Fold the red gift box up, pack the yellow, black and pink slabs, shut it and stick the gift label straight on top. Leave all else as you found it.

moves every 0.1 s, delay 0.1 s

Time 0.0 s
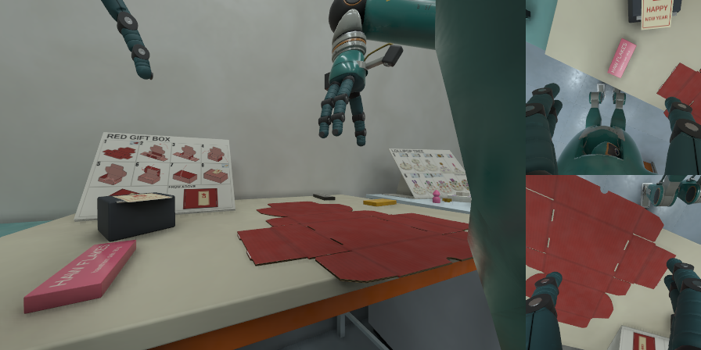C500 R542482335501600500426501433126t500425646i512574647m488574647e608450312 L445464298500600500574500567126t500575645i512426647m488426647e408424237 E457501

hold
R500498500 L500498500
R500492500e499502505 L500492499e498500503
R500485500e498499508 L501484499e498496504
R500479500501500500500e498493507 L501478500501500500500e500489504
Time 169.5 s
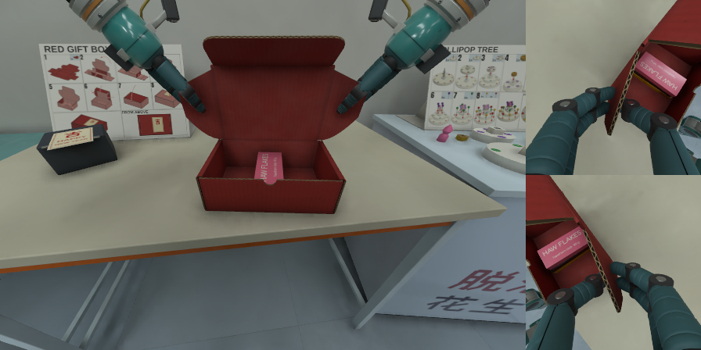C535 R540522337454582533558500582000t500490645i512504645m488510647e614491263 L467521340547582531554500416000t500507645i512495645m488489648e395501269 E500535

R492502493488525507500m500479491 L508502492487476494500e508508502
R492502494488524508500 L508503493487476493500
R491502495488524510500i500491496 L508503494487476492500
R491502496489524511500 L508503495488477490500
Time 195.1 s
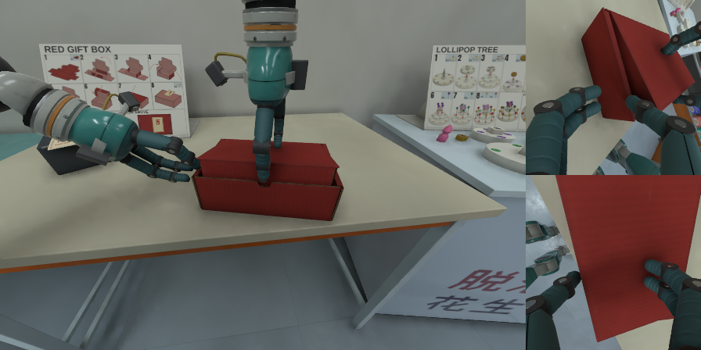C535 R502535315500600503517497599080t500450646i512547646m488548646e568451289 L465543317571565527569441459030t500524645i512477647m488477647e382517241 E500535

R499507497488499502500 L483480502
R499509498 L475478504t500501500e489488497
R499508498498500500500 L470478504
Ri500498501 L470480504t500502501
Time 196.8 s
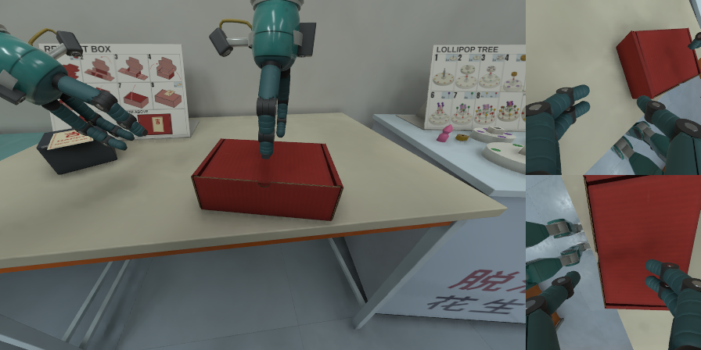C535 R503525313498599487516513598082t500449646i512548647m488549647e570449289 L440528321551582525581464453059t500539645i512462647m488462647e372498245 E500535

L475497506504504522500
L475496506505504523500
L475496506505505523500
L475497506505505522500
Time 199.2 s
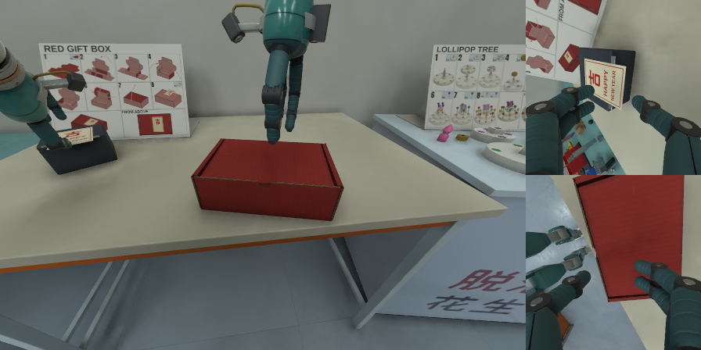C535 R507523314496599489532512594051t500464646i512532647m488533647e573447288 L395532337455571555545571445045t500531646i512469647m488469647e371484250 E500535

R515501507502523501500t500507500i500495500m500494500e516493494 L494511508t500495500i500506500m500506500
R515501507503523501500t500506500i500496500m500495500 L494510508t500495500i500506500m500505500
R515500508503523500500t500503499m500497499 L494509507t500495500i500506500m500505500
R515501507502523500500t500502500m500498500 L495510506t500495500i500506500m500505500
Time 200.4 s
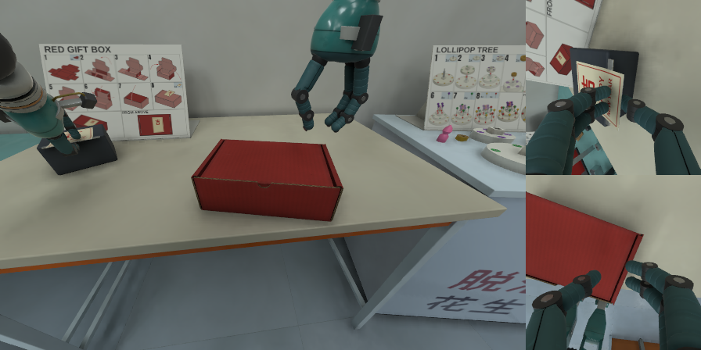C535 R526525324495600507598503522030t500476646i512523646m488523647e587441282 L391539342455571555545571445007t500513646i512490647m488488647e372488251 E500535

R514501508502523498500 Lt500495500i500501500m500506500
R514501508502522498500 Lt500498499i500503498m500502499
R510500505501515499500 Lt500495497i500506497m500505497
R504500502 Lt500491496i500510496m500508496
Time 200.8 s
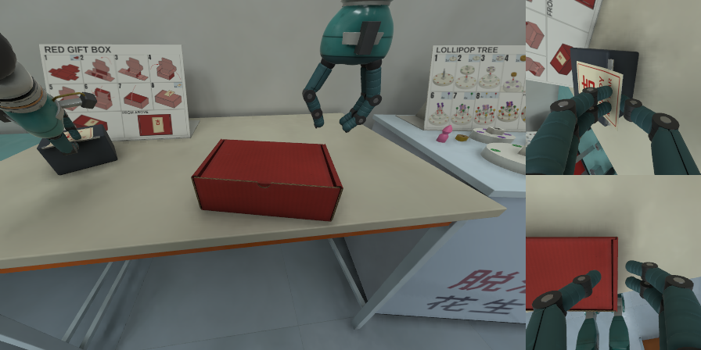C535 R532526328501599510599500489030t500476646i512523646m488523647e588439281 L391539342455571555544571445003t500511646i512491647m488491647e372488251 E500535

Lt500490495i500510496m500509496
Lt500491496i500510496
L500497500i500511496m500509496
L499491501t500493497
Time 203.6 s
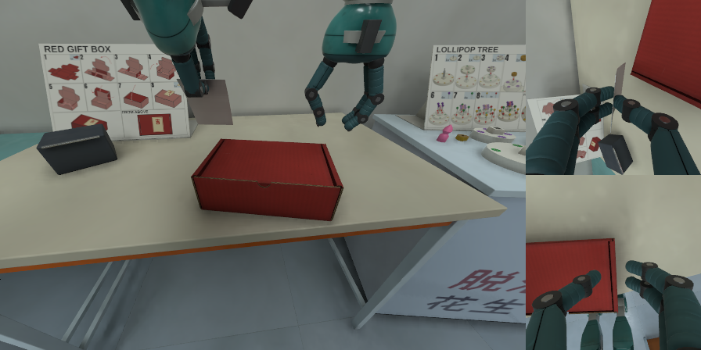C535 R532525328501599510599500487030t500476646i512523646m488523647e588439281 L477510330496570571503571430000t500507644i512495646m488494646e404479282 E500535

L557511489499512499500
L555510489500511500500
L538507492500508500500
L515503497
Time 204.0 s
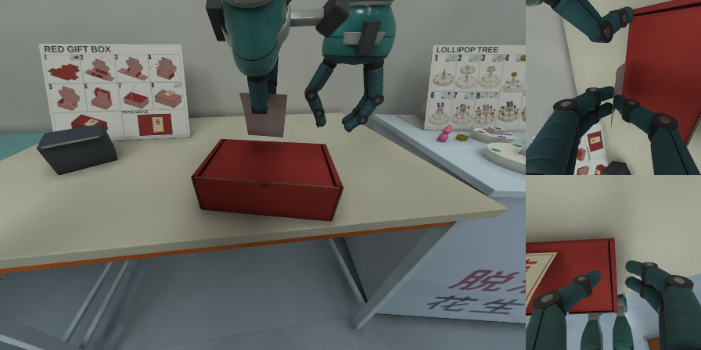C535 R532525328501599510599500487030t500476646i512523646m488523647e588439281 L501515325508571570491571430000t500507644i512495646m488494646e421481288 E500535

L501501500
hold
hold
hold
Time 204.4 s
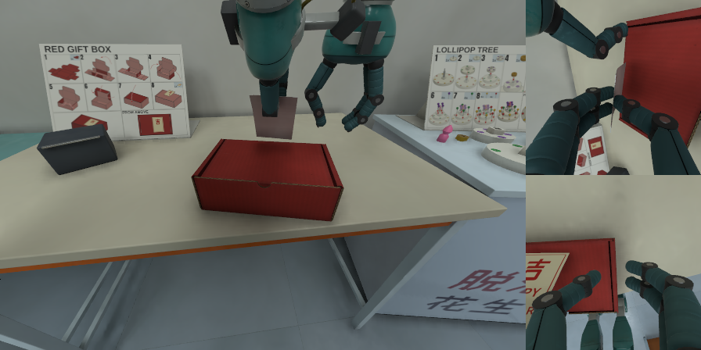C535 R532525328501599510599500487030t500476646i512523646m488523647e588439281 L503515325509571570491571430000t500507644i512495646m488494646e424482289 E500535

L500506500500499500500
L500513500500498500500
L500516498
L500515495500499500500
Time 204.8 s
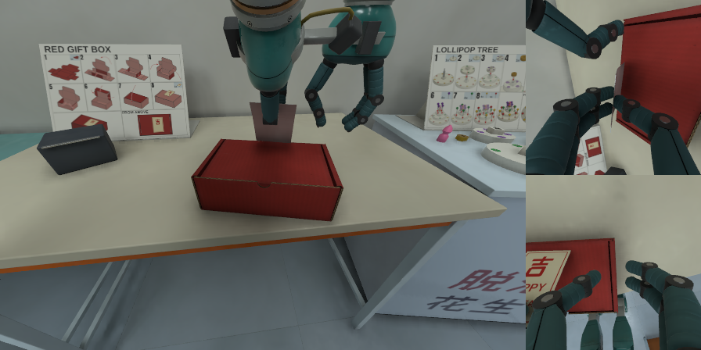C535 R532525328501599510599500487030t500476646i512523646m488523647e588439281 L503518325508571570492571430000t500507644i512495646m488494646e424483288 E500535

L499513492e500498501
R498500500 L498512490e499497501
R487503502 L498511490
R474507504 L499512489
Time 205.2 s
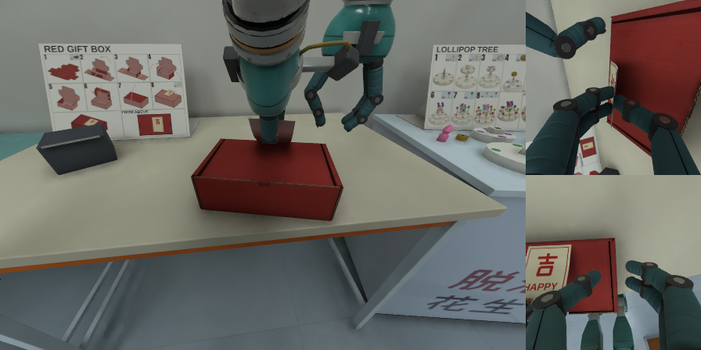C535 R531525328501599510599500487030t500476646i512523646m488523647e588439281 L502524322508571570492571430000t500507644i512495646m488494646e424484288 E500535

R468510504500499500500 L499512490
R467509504e470505510 L498513490e501501500
R468509504501499500500 L499513490e501494501
R470510504 L499513491e501497501
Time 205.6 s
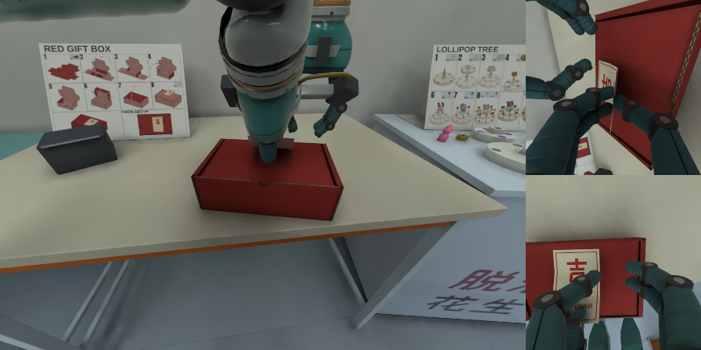C535 R518529330501600510599500488030t500476646i512523646m488523647e577442286 L502529317508571570492571430000t500507644i512495646m488494646e424486288 E500535

R475512503500499500500 L499514492
R480514502 L499514493
R486512502 L500507496
R490513501
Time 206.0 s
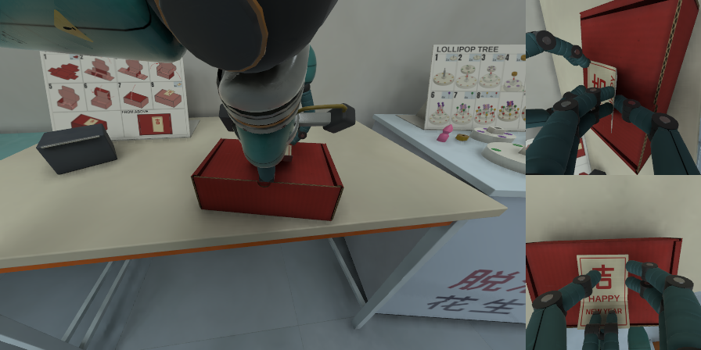C535 R508534331501600510599500489030t500476646i512523646m488523647e567446289 L502535314508571570492571430000t500507644i512495646m488494646e425487288 E500535

R495512501
R499511500 L500500499i500509496
hold
hold
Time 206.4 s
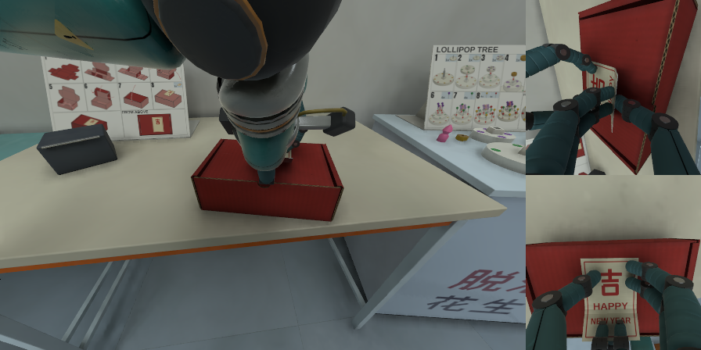C535 R506538332501599510599500489030t500476646i512523646m488522646e564449290 L502535314508571570492571430000t500507644i512495646m488494646e425487288 E500535

R500505500m500501501
hold
Lt500495498i500507497m500505498
R500507500 L500497501t500498499i500502499m500502499
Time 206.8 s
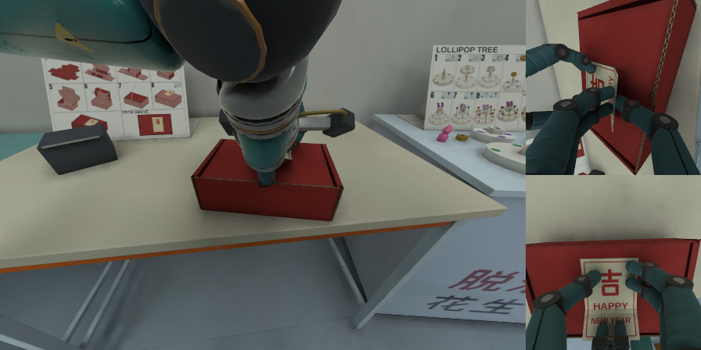C535 R506538332501599510599500489030t500476645i512523646m488523646e563449290 L502535314508571570492571430000t500507644i512495646m488494646e425487288 E500535

R500509500 L500495502t500501500i500499500m500499500
L500494504t500502500i500498500m500498500
Rm500501502 L500494506t500503500i500497500m500496500
L501493507t500505500i500495500m500495500
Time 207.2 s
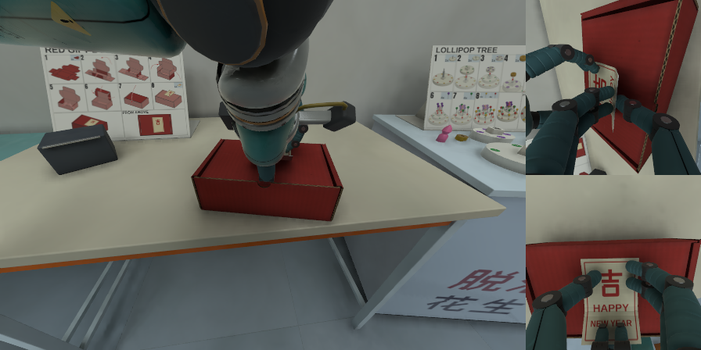C535 R506538332501599510599500489029t500476645i512523646m488523646e563450290 L502533315508571570492571430000t500509644i512493647m488492646e424486288 E500535

L500494506t500514500i500486500m500487500
L500496501496500500500t500518501i500486500m500487501
L500498497492500501500t500517500
L500499496490500501500t500512500
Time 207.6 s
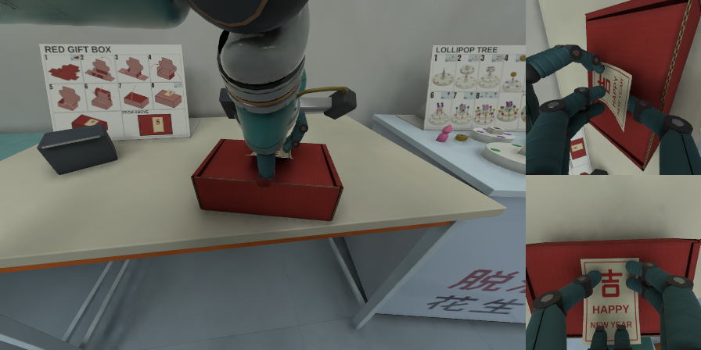C535 R506538332501600510599500489029t500477645i512523646m488523646e563450290 L502532316508573567492568427026t500524645i512481646m488480646e424484288 E500535

Rt500499501m500500503 L499499492490500501500t500506499
Rt500498501 L499498493490500501500t500497500
L499500495490500501500t500493501
L499500496490500501500t500493501
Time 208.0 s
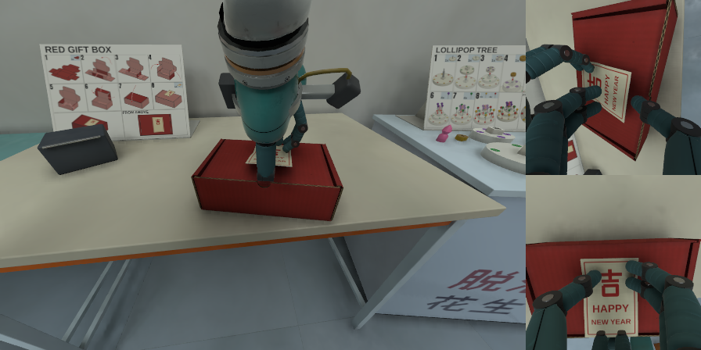C535 R506538332502599510599499489029t500476646i512523646m488523646e563450290 L502532313506583556491556418035t500530645i512477647m488478647e424483289 E500535

L499500496491500501500
Rm500502502 L500500498494500501500
hold
hold
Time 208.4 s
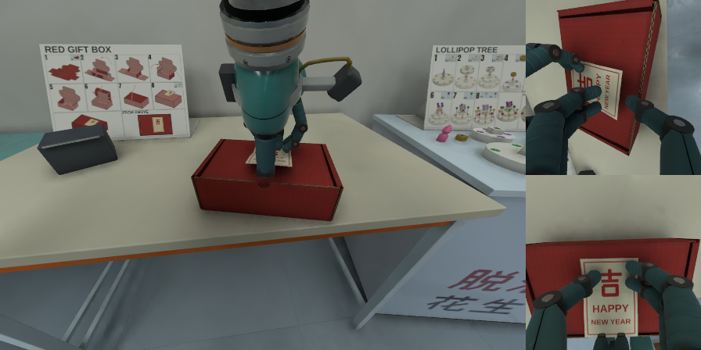C535 R506538332502600510599499489030t500476646i512523646m488522646e563450290 L501532311505588547490547413030t500524646i512477647m488478647e424482289 E500535

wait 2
Rm500502503
hold
L500501502
Rt500499500
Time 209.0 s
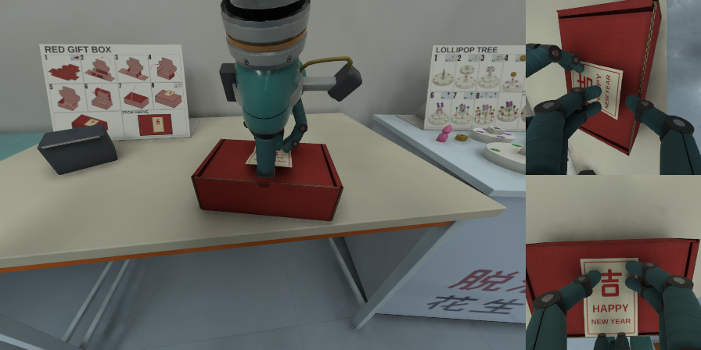C535 R506538332502599510599499489030t500476646i512523646m488522647e563450290 L501532311505588547490547412029t500524646i512477647m488478647e424482289 E500535

Rm500503502
hold
R500508500 L499499500t500504500i500496500m500496500
R500502499 L498493496t500512500i500487500m500487500
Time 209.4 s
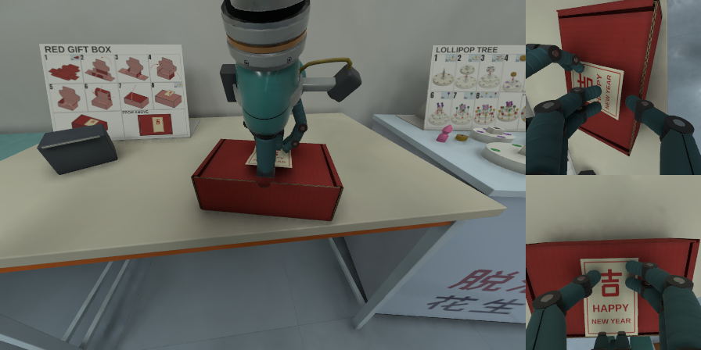C535 R506538332502600510599499489030t500475646i512523646m488523647e563450290 L501532311505588547490547412030t500524646i512477647m488477647e424482289 E500535

R500495496 L495487492t500512500
R500495487t500501500 L484484491
R499498481m500501500 L473484493e474493494
R498506485m500498499 L465486498498500500500e465493490
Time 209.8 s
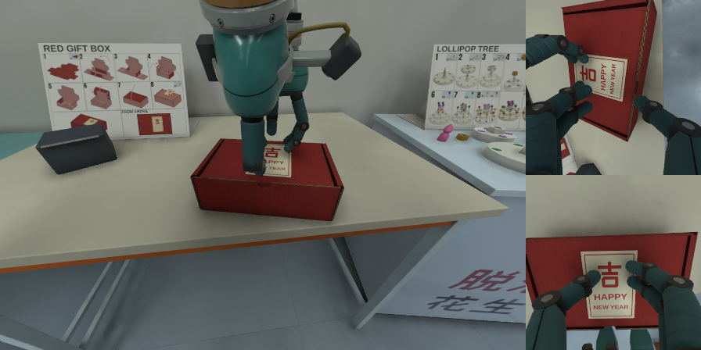C535 R506536328501599510599500489031t500476646i512523646m488525649e564447289 L497526307505588547490548413053t500536646i512465647m488465647e421479289 E500535

R499511494m500498498 L461487504497500500500
R500509499 L459486510497500500500
R500505500 L458487513496500501500
R499499499 L457486514496499501500
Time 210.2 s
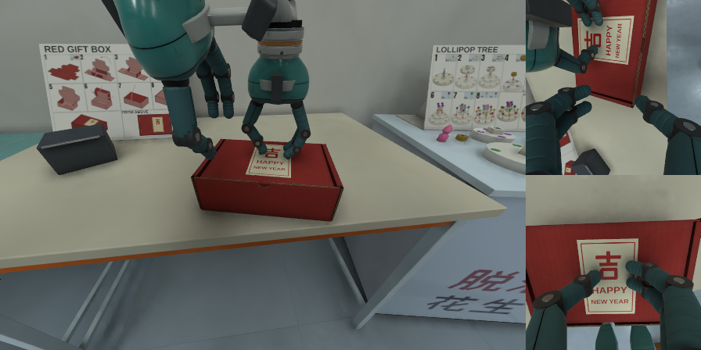C535 R506538325501599510599500489030t500476646i512523646m488524646e565447289 L480520310505590544490544411055t500536646i512465647m488465647e405475284 E500535

R499494497m500499501 L456486515496499500500
R499494488 L456486514496500500500
R498499480 L459487513496500500500
R499507485 L475492508
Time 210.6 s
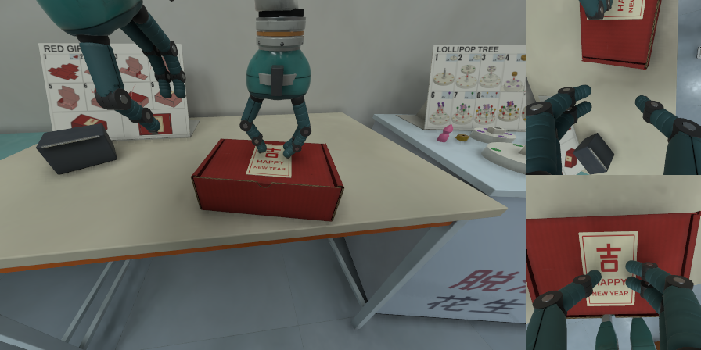C535 R505536322501599510599500489030t500476646i512523646m488523647e566445289 L461514315504592539490539408055t500536646i512465647m488465647e389468274 E500535

R500511495 L491498503
R500509500
hold
R499499499
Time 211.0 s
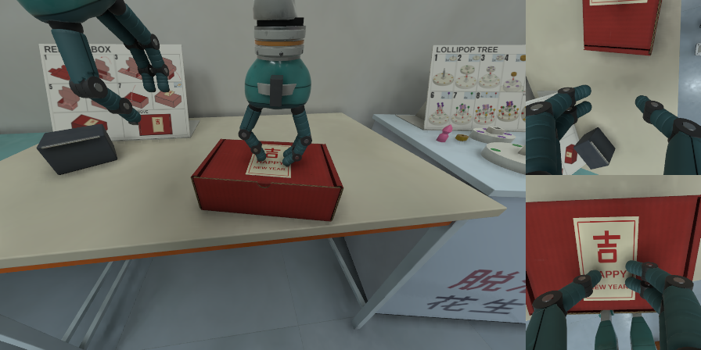C535 R505538319501599510599500489029t500476646i512523646m488522646e566446289 L457512317504593538490538408055t500536646i512465647m488465647e384466270 E500535

R499493497m500501501
R498494489
R498499481
R499507485e498497499
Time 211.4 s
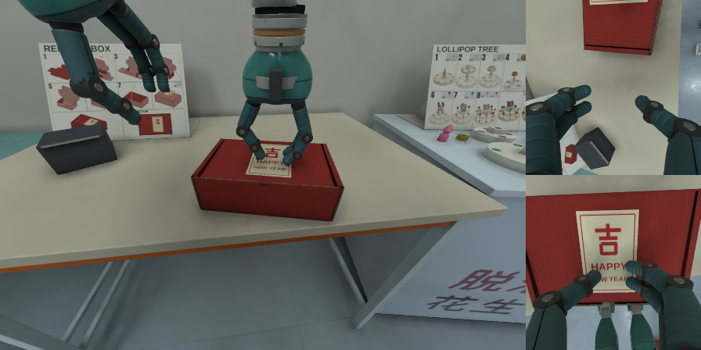C535 R504536316501599510599500489030t500476646i512523646m488523647e567444288 L457512317504593537490538408055t500536646i512465647m488465647e384466270 E500535

R500511495
R500509500
hold
hold
